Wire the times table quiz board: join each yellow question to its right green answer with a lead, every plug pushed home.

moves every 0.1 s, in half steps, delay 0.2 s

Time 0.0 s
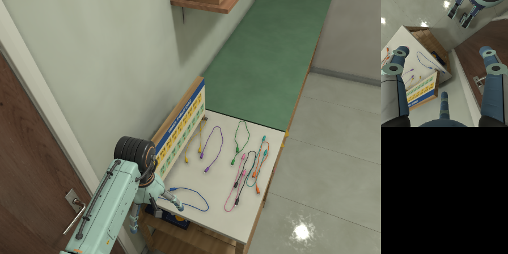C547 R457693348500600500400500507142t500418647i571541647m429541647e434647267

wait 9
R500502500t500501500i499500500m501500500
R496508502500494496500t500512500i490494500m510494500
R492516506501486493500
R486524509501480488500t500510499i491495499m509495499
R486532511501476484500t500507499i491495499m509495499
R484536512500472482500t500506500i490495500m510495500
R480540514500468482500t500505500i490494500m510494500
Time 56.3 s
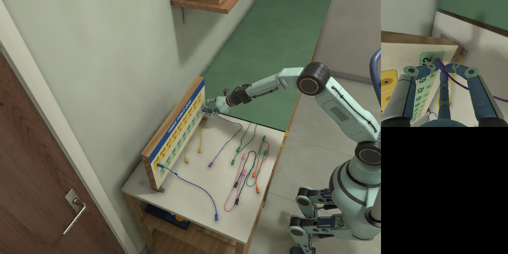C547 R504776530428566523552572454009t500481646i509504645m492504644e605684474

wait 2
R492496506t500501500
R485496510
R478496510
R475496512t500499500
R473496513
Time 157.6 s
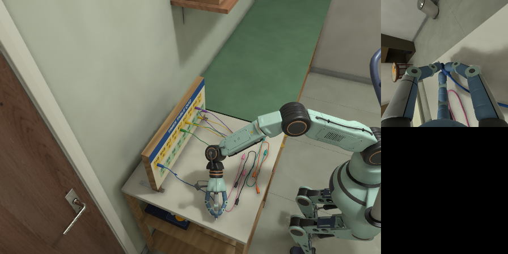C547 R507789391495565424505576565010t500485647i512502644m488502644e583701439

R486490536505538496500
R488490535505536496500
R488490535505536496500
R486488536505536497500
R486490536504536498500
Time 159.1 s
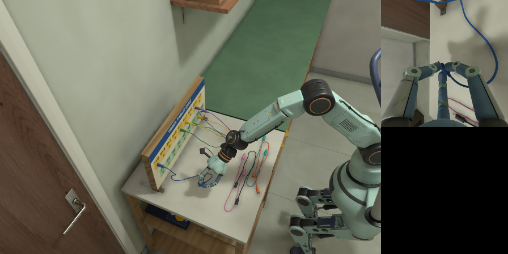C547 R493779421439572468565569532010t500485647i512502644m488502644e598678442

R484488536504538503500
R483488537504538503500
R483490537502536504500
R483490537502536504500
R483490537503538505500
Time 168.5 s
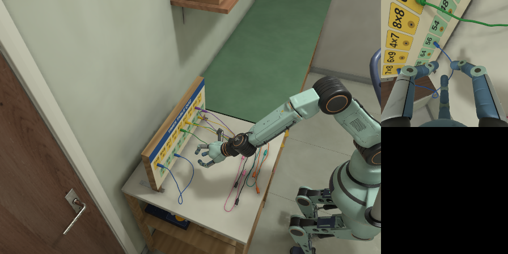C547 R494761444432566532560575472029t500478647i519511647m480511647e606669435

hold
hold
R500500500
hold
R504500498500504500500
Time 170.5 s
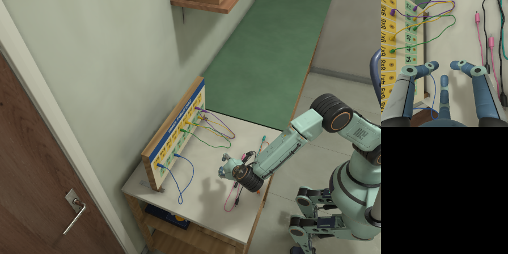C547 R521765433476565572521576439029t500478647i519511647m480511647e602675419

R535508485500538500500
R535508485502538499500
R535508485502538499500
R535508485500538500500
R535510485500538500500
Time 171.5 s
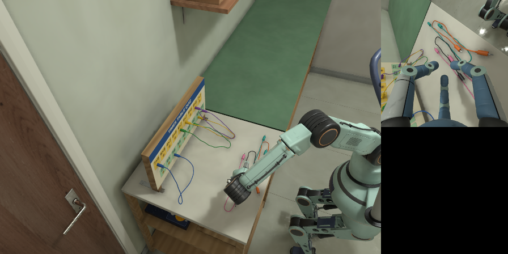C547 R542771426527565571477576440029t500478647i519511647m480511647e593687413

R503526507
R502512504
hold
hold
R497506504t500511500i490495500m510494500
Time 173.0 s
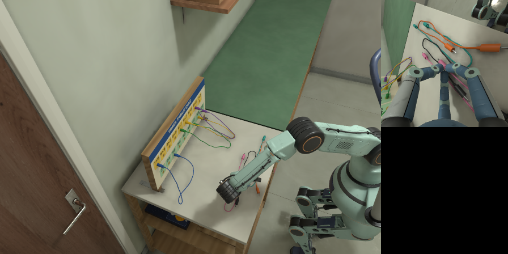C547 R541790435536564567470577443004t500490646i509505645m492505645e585699416

R500516500t500502499i497498499m503498499
R500510500t500497502i503502503m497502503
R500506500m496502503
Rm496503502
Rt500499500m496503502
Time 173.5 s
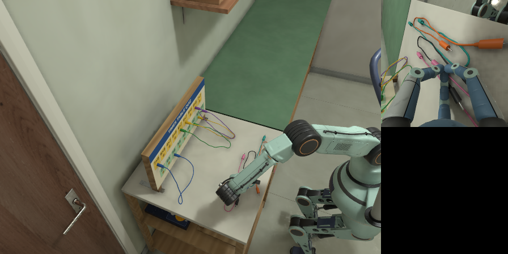C547 R541795435536564568470577443001t500490646i507504645m493503645e584703416

Ri503503502m496504502
Ri504503502
Ri504504502m496505502
Ri505504503m496505503
Rm495506503
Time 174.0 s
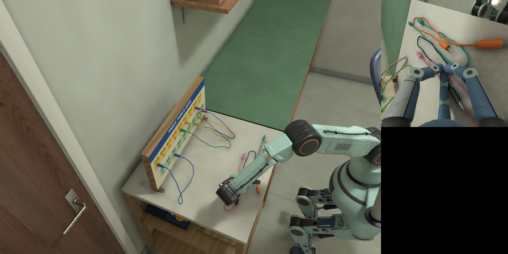C547 R541795435536564567470577443003t500489647i507504645m492503646e584703416

Rt500494500i511508503m489509503
Rt500489500i517512502m483513502
R500502500i518513502m482514502
R500502500i517513502m483514502
R500502500i515512503m485513503
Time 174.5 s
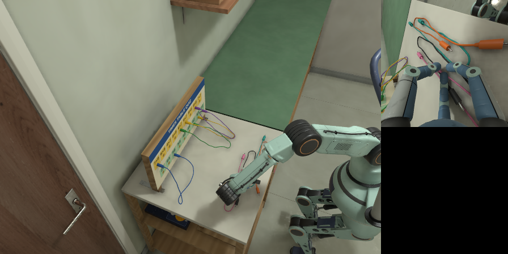C547 R541795435536564568469577443016t500481647i513506645m487506645e584702416

R503504505i513511503
R504504513i510510503
R509506522i509509504m491510504
R511506528i507508504
R510508526i505507504m494507504
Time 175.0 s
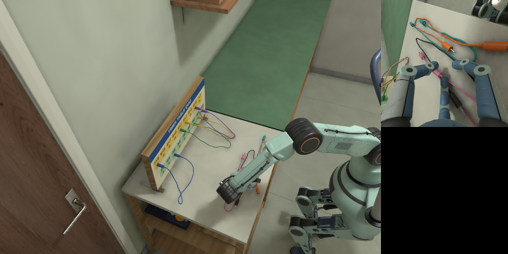C547 R542793436536565567469576443034t500478647i523513645m478513645e584701417

R510512522i503506503
R508514516i501505502m497505503
R506518513i499504502m498504503
Ri498504502m499504503
Ri497505502m500505502
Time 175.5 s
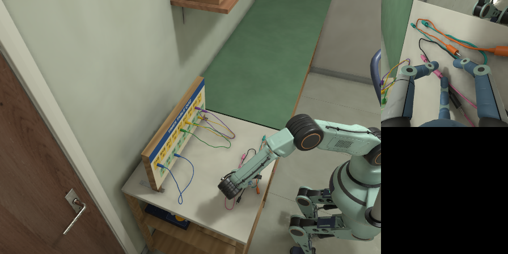C547 R543793440536565567469576443036t500478647i525513647m476513647e585698419

Ri496505501m501506502
Ri496506501m502506501
Ri495506500m502506501
Ri495507500m503506501
R504512509i494507500
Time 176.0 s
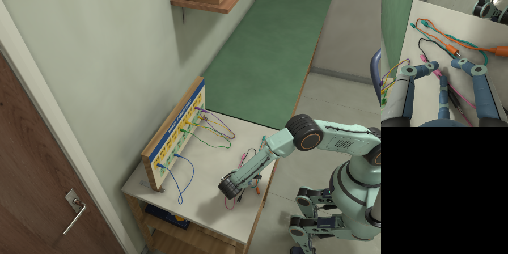C547 R543793440536565567469576443033t500478647i523510648m477511648e585699419

R503506507i494507500m503507501
R503496507i494507500m504507500
R499486507i494507499
R494478505502496499500i496504499
R490474503502492499500i500499499m501499499
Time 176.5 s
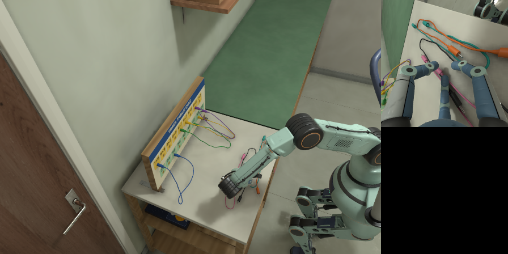C547 R544792441536565567469576443031t500478646i518515648m480514648e585698419

R489476501500492500500i503495500m499495499
R489484501500494500500i503495500m499495499
R492490502500496500500i502496500
hold
Rm500499500
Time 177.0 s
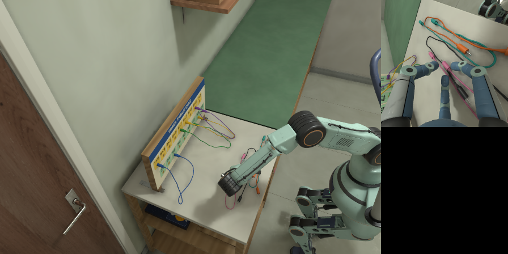C547 R541787442532564569473577442028t500478646i518512647m481512647e587695420

R500500500
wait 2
R502502508500502500500
R503506516500506500500
R504510527500510500500
R504512531500510500500
R504516527500508500500
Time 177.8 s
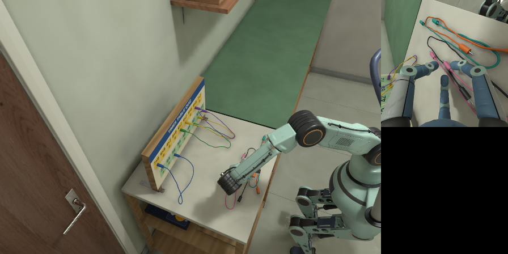C547 R541787443533564569472577442028t500478646i519511647m481511647e586695421

R504520518500506500500
R502518508500504500500
R503512501
R507506497
R512502492
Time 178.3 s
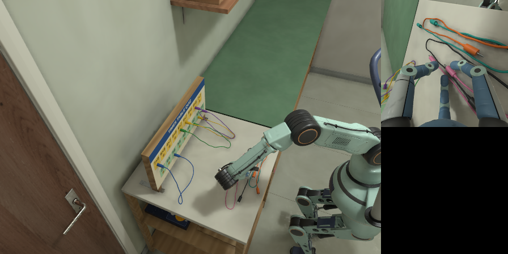C547 R542791449538564566468577444028t500478646i519511647m481511647e584698424

R515500490
R515500490
R512502492
R510504493
R505508496
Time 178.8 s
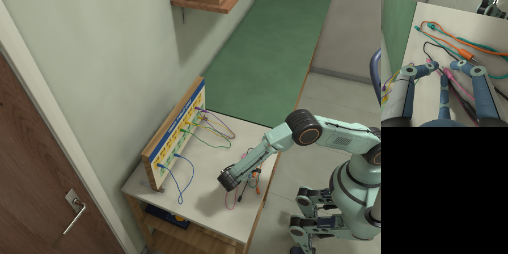C547 R545792447538564566468577444028t500478646i519511647m481511647e585697423

R500512496
R496514497m501503500
R494512501
R493508503i500503500m501506501
R493506503m501505500
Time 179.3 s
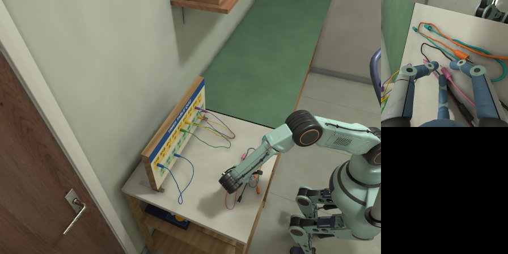C547 R546794446538564566468577444027t500478646i519509646m480506646e585697422

Ri498506501m500505501
Ri497507501m499505501
Ri496508501
Ri496509501m498506502
R497504504i496510501
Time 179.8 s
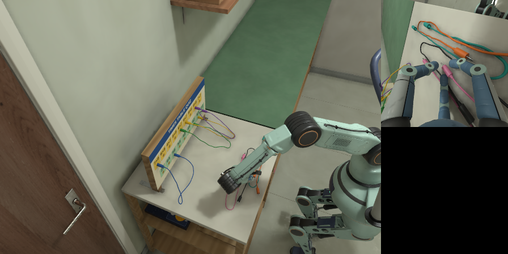C547 R545794446538564566468577444027t500478646i521507646m483509646e584699423

R496494502i495510500m497506502
R495486503i495511500m497506502
R489490505m497504501
R486496509m500498499
R483498511i500501500m501496499
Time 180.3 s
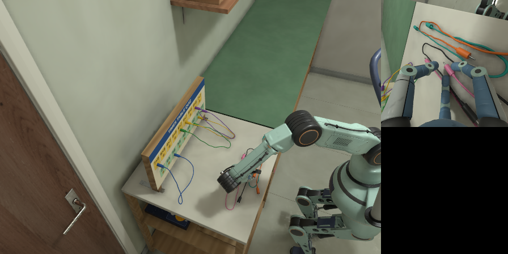C547 R544792447538564566468576444030t500478646i517515647m480515648e585698423

R483502511
R489510505i501498500
R498516501i501496500
R504516498i501497501
R508512498i502500501
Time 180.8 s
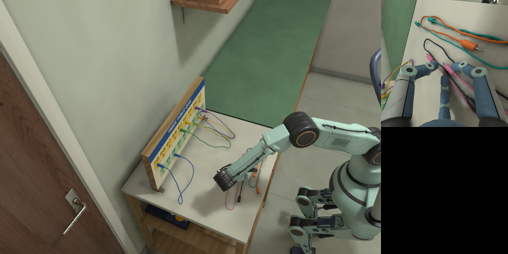C547 R541793448538564566468577444028t500478646i517513646m481511647e583700424

R511510499i503502502
R509508500i505504502m501504500
Ri506505503m502505501
R507506501i507505504m502506501
Ri508506504m503507501
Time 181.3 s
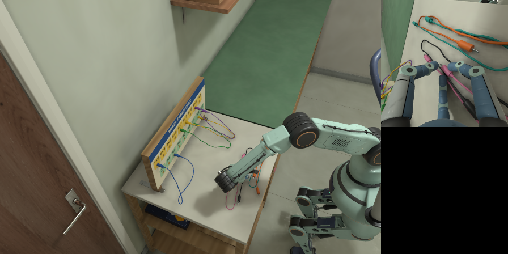C547 R542794448538565566468576444024t500478646i514508644m479507646e583700423

Ri509507504m503508501
Ri510507504m503508501
Rt500507500i492496500m509499501
R504508500i486493493m516495493
Rt500505500i485493492m517494492
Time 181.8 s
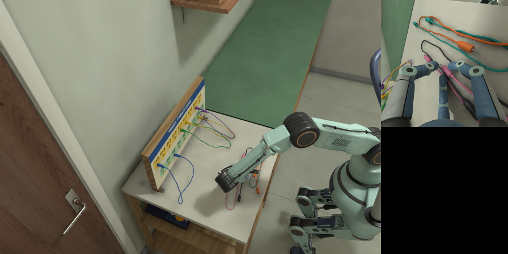C547 R542794448538565567467576444025t500478646i516508645m480508646e584700423

Ri484492490m517494491
Ri484495489m518497490
Ri483497489m520500490
Ri483498490m519502491
hold
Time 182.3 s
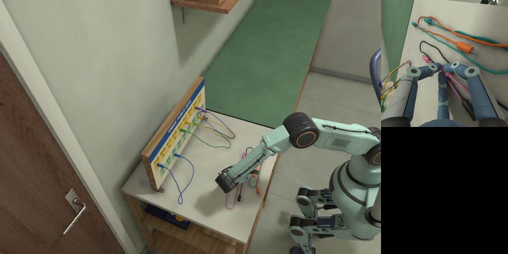C547 R542795448538564566468577444009t500484647i509501642m488501643e583700423

hold
Ri482498489m517500491
hold
hold
R500488500
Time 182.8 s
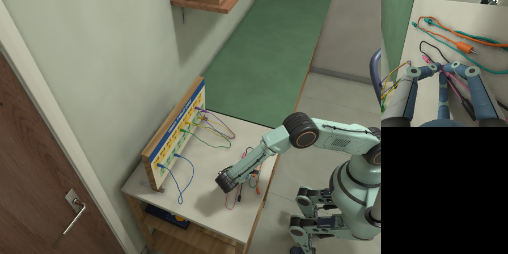C547 R542795448538564566468577444009t500485647i510501643m489503643e583700423

R498478501
R491470504500494500500
R481470507500486500500
R467478514500478500500
R456490519502470499500
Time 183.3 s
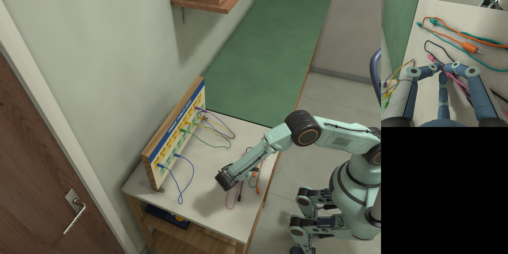C547 R541790448536565567470576443009t500485647i510501642m489503643e585698423

R449498523500466500500
R451502522500468500500
R466512517500478500500
R482526509500486500500
R493526503
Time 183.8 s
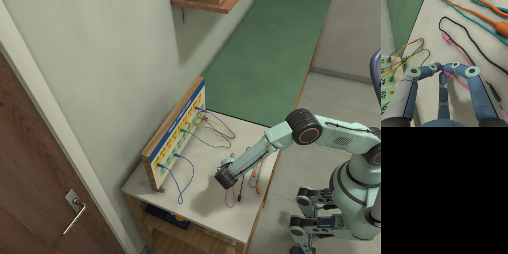C547 R529789454517564575486577437009t500485647i510501642m489503643e585697424

R498520501
hold
hold
R500500500
hold
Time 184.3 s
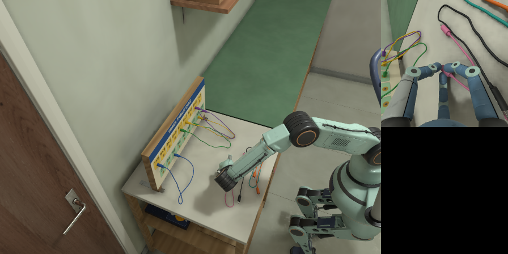C547 R527793454514564575488577437009t500485647i510501642m489503643e584700424

Ri487496492m513500494
Ri495499498m505500498
Rt500499500i501501500m499501500
Rt500496500i503502500m497502500
Rt500495500i504503500m497502500
R500500496
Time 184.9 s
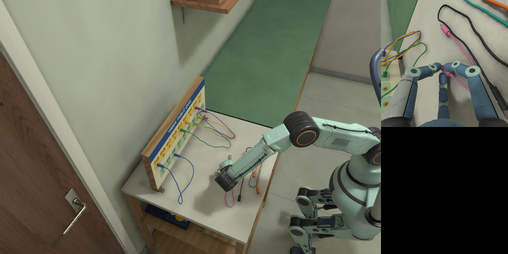C547 R527794454514564575488577437012t500484647i511502643m487504644e584700424

R499502494t500497500i503503501m499502501
R498504492i503505503m498503502
R498504492i503505503m497504502
R499506494i503505503m497504502
R499508498
